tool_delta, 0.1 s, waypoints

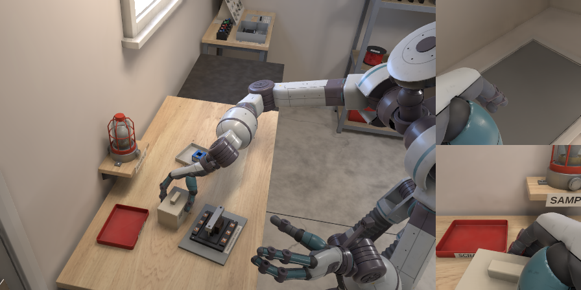R -100 1001 950, -21 85 -49, -91 0 41, 72, tips 21 11 153, 30 103 155, 6 104 154. L 148 662 534, -90 -17 40, 34 27 90, 119, tips 21 13 152, 30 -130 154, 6 -130 154. Camera 1952, 3 61 79, 100 -5 0

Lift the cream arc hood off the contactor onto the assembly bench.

R494499509500501500485t503537494i500475497m501487498 L501500499500500500500
